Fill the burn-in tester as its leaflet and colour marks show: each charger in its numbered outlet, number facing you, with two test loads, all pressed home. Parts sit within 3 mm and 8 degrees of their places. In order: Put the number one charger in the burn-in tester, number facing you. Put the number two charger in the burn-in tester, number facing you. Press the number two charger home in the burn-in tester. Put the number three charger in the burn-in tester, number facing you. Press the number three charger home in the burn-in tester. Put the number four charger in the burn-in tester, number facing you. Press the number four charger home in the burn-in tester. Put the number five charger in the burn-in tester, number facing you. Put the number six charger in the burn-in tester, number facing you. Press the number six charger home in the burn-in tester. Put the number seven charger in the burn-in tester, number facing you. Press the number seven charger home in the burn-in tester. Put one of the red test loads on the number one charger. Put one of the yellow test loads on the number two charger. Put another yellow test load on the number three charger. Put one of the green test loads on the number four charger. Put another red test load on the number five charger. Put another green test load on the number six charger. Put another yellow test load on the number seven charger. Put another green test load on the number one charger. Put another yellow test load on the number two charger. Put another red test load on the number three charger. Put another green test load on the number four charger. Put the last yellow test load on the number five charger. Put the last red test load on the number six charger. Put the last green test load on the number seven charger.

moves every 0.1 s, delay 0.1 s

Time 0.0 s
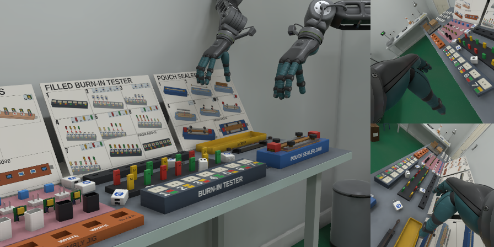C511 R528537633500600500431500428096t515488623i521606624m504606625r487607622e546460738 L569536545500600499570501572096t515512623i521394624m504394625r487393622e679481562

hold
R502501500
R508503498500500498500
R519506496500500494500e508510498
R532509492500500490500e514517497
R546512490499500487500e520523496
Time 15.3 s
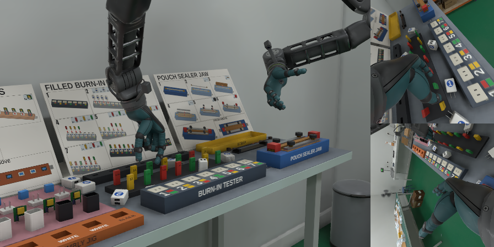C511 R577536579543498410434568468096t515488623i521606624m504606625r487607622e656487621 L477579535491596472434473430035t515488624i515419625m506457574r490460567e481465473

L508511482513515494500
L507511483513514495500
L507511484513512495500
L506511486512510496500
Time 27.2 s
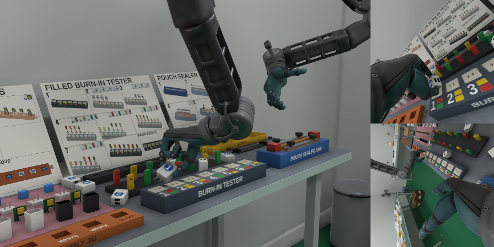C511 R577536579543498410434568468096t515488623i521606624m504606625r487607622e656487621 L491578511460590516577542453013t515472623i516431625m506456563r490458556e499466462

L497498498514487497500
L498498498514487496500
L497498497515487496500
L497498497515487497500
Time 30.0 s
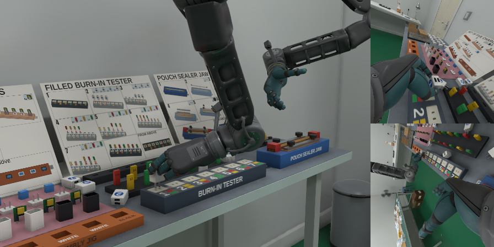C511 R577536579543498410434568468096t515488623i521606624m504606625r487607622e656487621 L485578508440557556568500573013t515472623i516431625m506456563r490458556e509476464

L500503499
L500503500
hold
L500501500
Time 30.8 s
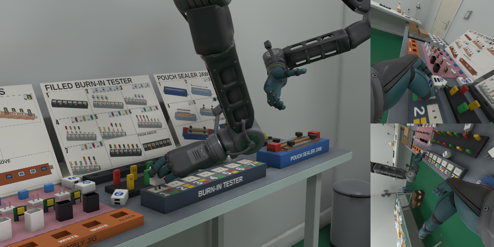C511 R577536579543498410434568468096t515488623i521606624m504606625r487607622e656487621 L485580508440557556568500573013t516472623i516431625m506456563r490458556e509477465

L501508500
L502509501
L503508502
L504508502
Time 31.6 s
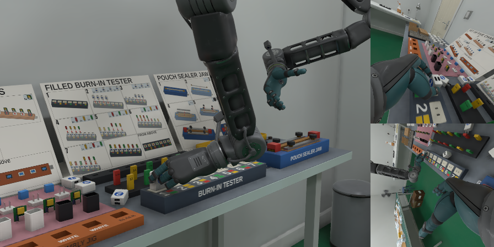C511 R577536579543498410434568468096t515488623i521606624m504606625r487607622e656487621 L486583508439556556568501573013t518471623i516430625m506455563r490458556e511481466

L504505500
L505505500
L504505501t502460479i506544478
L503504501
L501500501
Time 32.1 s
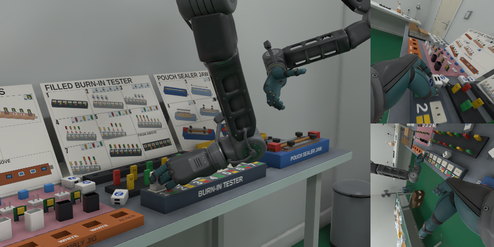C511 R577536579543498410434568468096t515488623i521606624m504606625r487607622e656487621 L486583508439556556568501573013t519471623i517430625m506455562r490457555e512481466

L498496501
hold
hold
L499498499
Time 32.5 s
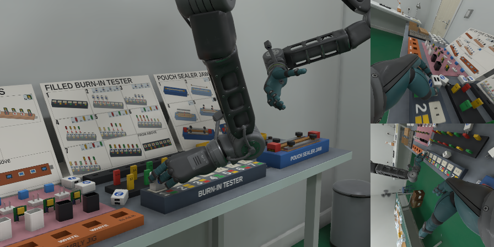C511 R577536579543498410434568468096t515488623i521606624m504606625r487607622e656487621 L486583508440557556568500573013t516471623i516430625m506455562r490457555e511480466

Lt506460480i507544478
Lt505469487i505535486
L499499499t502489497i502513497
L499500499t500501500i501499500
Lt500502499i501496500
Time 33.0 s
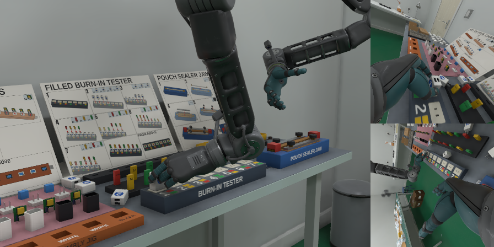C511 R577536579543498410434568468096t515488623i521606624m504606625r487607622e656487621 L485582508440557556568500573016t515473624i516430625m506455562r490457555e511479466

Lt500502499i500496500
hold
L500499499i500501500
L500490499i501503500
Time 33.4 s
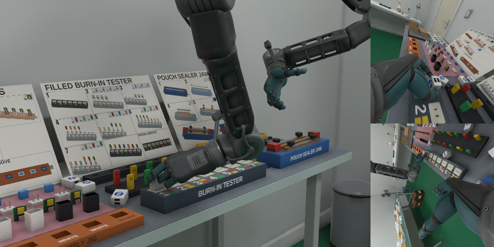C511 R577536579543498410434568468096t515488623i521606624m504606625r487607622e656487621 L485582508440557556568500573020t515476623i516427625m506455562r490457555e510479465

L499480500500501499500e488485494
L495475501498505499500i500502500e481477492
L489476503495511499500t500507501i499498500m500501503r500501503
L486486503494515498500i499496500m500502507r500501505
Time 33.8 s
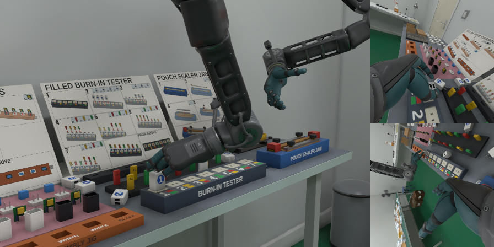C511 R577536579543498410434568468096t515488623i521606624m504606625r487607622e656487621 L483572509446560559575502566021t515478623i516428625m506455564r490457557e504471462

L484496503494517498500m500501508r500501506
L483502504493518498500t500502501i500497501m500501507r500501505
L483503504493518498500t500501501m500500505r500501505
L483504504493517497500i500499500m500500504r500501504
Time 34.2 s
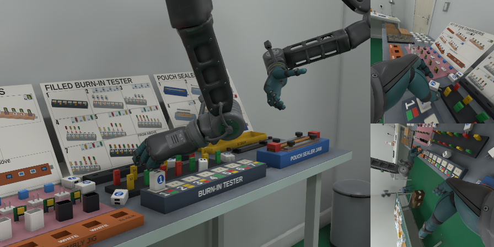C511 R577536579543498410434568468096t515488623i521606624m504606625r487607622e656487621 L476573511464568564589505545027t515482624i515424626m506457572r490459564e498464462

L482504505493517497500r500501503
L482503505493518497500
L483502505493518497500
L483503505493517497500
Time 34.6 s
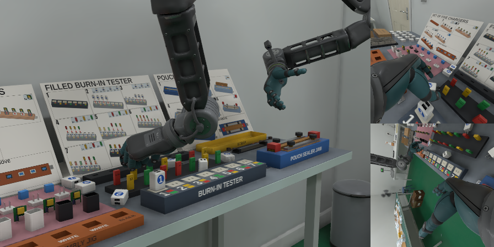C511 R577536579543498410434568468096t515488623i521606624m504606625r487607622e656487621 L471575512481575564597504524027t515483625i515424625m506456574r490460566e493458462

L483503505493517498500
L483503505493518498500
L484504505493518497500
L484511505494516497500
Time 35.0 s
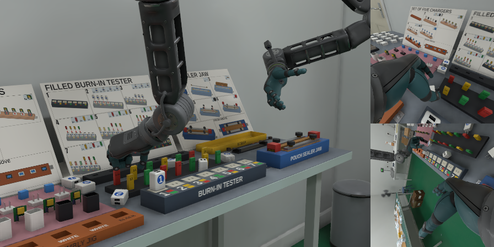C511 R577536579543498410434568468096t515488623i521606624m504606625r487607622e656487621 L465577514499581558600502499027t515483625i515424625m506456574r490460566e489454462

L487518504495513498500
L493522503497508499500
L498520501
L500513500499500500500
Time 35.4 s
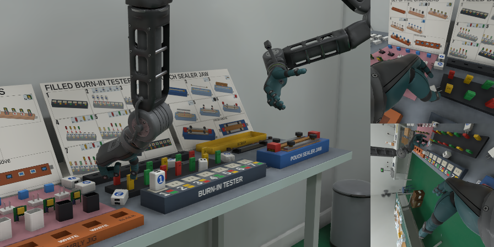C511 R577536579543498410434568468096t515488623i521606624m504606625r487607622e656487621 L461585515508584554599500486027t515483625i515424625m506456574r490460566e490460464

hold
hold
hold
L500508500
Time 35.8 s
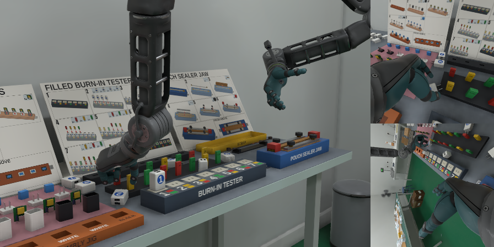C511 R577536579543498410434568468096t515488623i521606624m504606625r487607622e656487621 L461586515508584553599500486027t515483625i515424625m506456574r490460566e490461464

L499516499500500501500t500496500i500504500
L500519500t501488498i501510499m500500499r500500499
L500516500t500497500i500503500m499500500r500500501
L500510500t501485497i501513498m500500499r500500499
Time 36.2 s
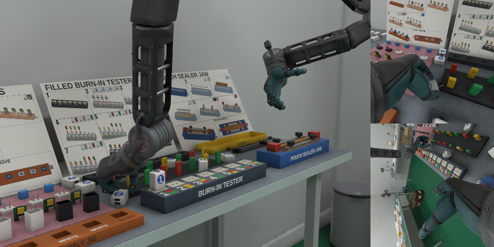C511 R577536579543498410434568468096t515488623i521606624m504606625r487607622e656487621 L461592515507584553599501486017t516476624i516430625m506456574r490460565e492467466

Lt499503501i499497501m500500501r500500501
hold
Lt500496499i500505499
Lt502475492i503525492m500500498r500500498
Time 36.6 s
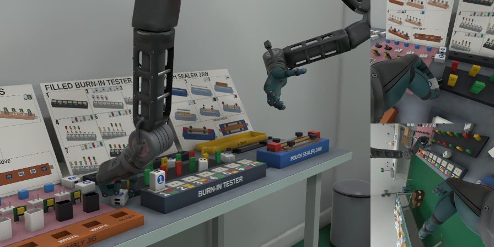C511 R577536579543498410434568468096t515488623i521606624m504606625r487607622e656487621 L461594515507584553599500486017t515476624i515431625m506457574r490460566e492468467

Lt504459483i506540482m500500497r500500497
Lt505456479i507542478m500500497
Lm500500497r500500497
Lt506457479m500500497r500500497
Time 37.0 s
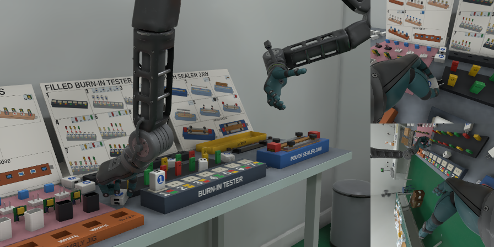C511 R577536579543498410434568468096t515488623i521606624m504606625r487607622e656487621 L461594515507584553599500486013t514473624i516432625m506456571r490460563e492468467

Li507542478m500500497
Lm500500497r500500497
hold
L500498500m500500497r500499497
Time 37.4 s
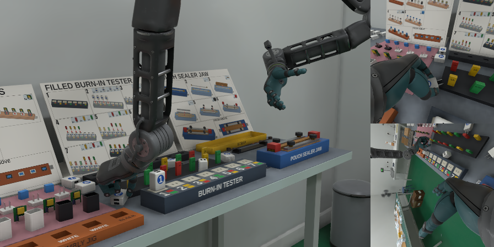C511 R577536579543498410434568468096t515488623i521606624m504606625r487607622e656487621 L461593515507584553599500486013t514472624i515432625m506456567r490460559e492468467

L500489500
L500477499m500500497r500499498
L499462499
L500453500500501501500
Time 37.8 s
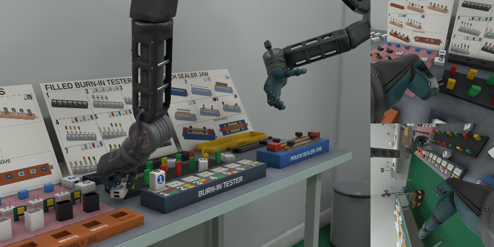C511 R577536579543498410434568468096t515488623i521606624m504606625r487607622e656487621 L461582515507585553599501486013t514472624i515432625m507456564r490458557e490460464

L503455501499504506500m500499499r500499499
L508466501497509510500
L511481502496511513500
L510492502496512515500
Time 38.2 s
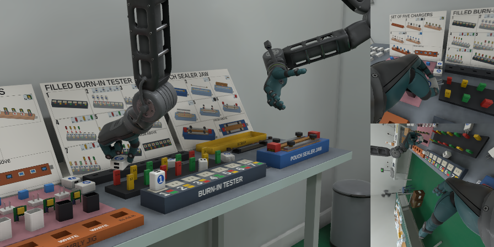C511 R577536579543498410434568468096t515488623i521606624m504606625r487607622e656487621 L464570515500588548596514474014t514472624i515432625m506455563r490458556e487447462

L511499502496512515500
L511501501495512515500
L510501501495512515500
L510500501495512515500
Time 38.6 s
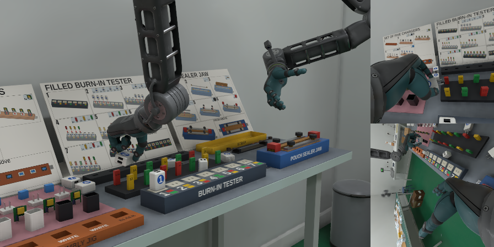C511 R577536579543498410434568468096t515488623i521606624m504606625r487607622e656487621 L467570516488590543584532457014t515472624i515432625m506455563r490458556e488449462

L511500501495512514500
L511500501495512514500
L511500502496513515500
L510501501496513515500
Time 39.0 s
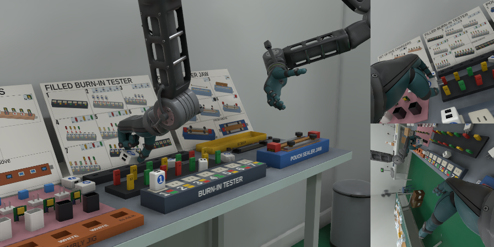C511 R577536579543498410434568468096t515488623i521606624m504606625r487607622e656487621 L472570516476589539567544440014t515472624i515432625m506455563r490458556e490452462

L510501501495512515500
L511501501495511515500
L511501501495512515500
L511501500495512514500
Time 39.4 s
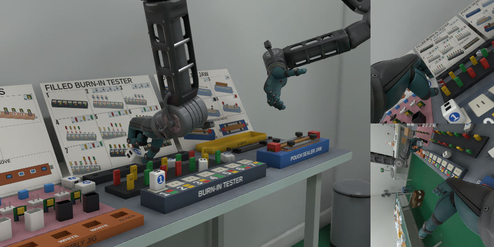C511 R577536579543498410434568468096t515488623i521606624m504606625r487607622e656487621 L476570516464585538545551427014t515472624i515432625m506455563r490458556e492455461

L510501500495512514500
L510501501495512515500
L510501501495512515500
L510500501495512515500
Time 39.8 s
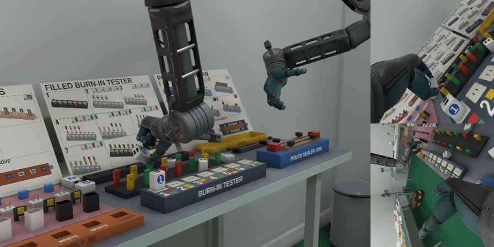C511 R577536579543498410434568468096t515488623i521606624m504606625r487607622e656487621 L479570517454580538524552418014t515472624i515432625m506455563r490458556e493458461

L511501500495512515500
L511501500495512515500
L510501500495512514500
L510501500495512514500
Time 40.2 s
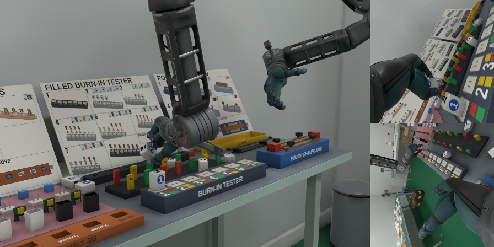C511 R577536579543498410434568468096t515488623i521606624m504606625r487607622e656487621 L483570517444571542495547412014t515472624i515432625m506455563r490458556e494459461

L510501500495512515500
L510502500495512515500
L510502500495512515500
L510501500495512515500e498503502
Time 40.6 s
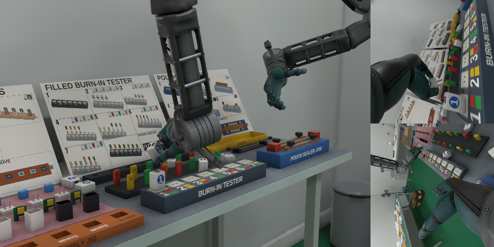C511 R577536579543498410434568468096t515488623i521606624m504606625r487607622e656487621 L487571517437561547470537412014t515472624i515432625m506455563r490458556e495461462

L510501500495512514500
L508501500495512514500
L509502500495512515500
L509501500495513515500
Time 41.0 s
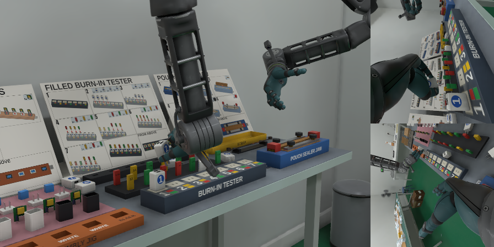C511 R577536579543498410434568468096t515488623i521606624m504606625r487607622e656487621 L491571518433551554449522417014t515472624i515432625m506455563r490458556e495462462

L509501500495513515500
L509502499495512514500
L509509500495511513500
L508516500496509512500
